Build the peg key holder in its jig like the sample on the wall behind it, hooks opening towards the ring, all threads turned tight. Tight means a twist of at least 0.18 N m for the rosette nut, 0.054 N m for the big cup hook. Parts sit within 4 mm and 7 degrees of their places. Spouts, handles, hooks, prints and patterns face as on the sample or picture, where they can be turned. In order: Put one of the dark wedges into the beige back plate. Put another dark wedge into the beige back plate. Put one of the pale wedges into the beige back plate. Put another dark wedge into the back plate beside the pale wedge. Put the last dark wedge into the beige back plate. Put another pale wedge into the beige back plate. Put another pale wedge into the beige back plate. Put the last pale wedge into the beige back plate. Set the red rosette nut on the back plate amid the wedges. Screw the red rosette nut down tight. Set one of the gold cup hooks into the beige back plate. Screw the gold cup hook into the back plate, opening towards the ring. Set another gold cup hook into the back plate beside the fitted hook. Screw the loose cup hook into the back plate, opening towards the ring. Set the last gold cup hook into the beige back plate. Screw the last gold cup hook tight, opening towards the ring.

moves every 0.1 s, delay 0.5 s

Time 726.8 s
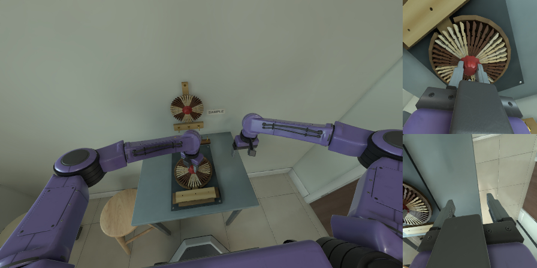C547 R553642350500600500599500514077e613561297 L491654337500600500418500557031e420582297

L500499499500470500500e501496501
L500500500500451500500
L500500500500437500500e502489502
L500500500500428500500
L500500500500424500500e503484502
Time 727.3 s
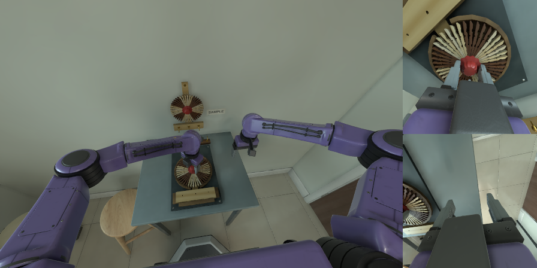C547 R553642350500600500599500514077e613561297 L491654337500600500420500560044e419582297

L500499500500422500500
L500499500500422500500e504483502
L500500500500422500500
L500500500500422500500e504484501
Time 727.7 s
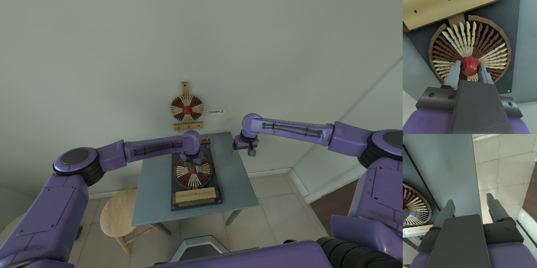C547 R553642350500600500599500514077e613561297 L492654337500600500402500521044e420580297

L500500500500422500500
L500500500500422500500e507482501
L500499500500422500500
L500499500500422500500e510481501
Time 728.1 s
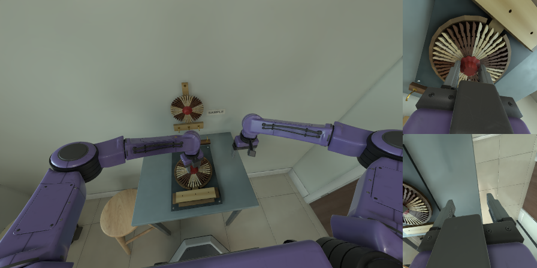C547 R553643350500600500599500514077e613562297 L492654337500600500419500442044e421575298

L500499500500422500500
L500500499500422500500e511482500
L499500500500422500500
L500500500500422500500
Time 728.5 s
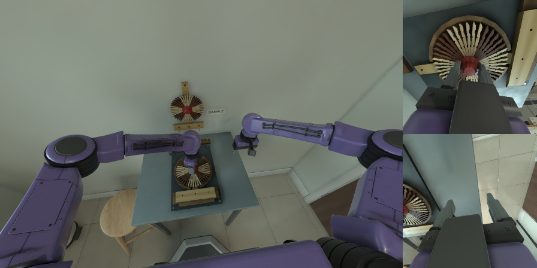C547 R553642350500600500599500514077e613561297 L492654337500600500491500400044e423569299

L499499500500422500500e515478498
L500499500500422500500
L500499500500421499500e517479497
L500500500500422499500
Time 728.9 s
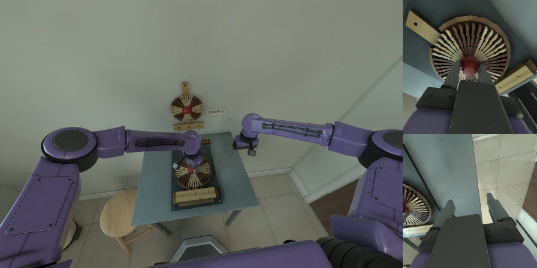C547 R553642350500600500599500514077e613562297 L492654337500600501569500427044e426562299

L500500500500422500500e521479495
L500500500500423500500
L500499500500431500500e521482494
L499499501500443500500
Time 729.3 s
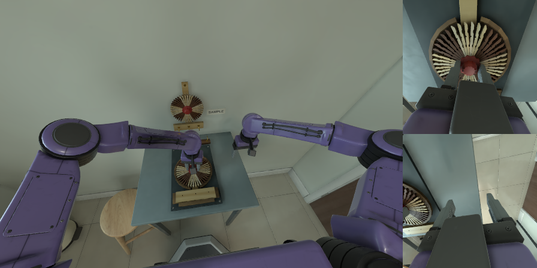C547 R553642350500600500599500514077e613561297 L492654337500600500600500504044e431555298

L499499500500462500500
L499500500500480500460
L500500500500492500460
L500500500500498500460
